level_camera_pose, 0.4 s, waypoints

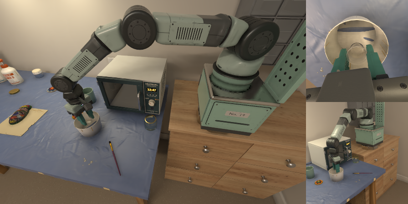R -325 477 410, 0 100 0, 42 0 91, 37. Camera 556, -1 67 74, 100 1 0
R419619353500600500542500591037

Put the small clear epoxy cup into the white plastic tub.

R418631353500600500542500591035
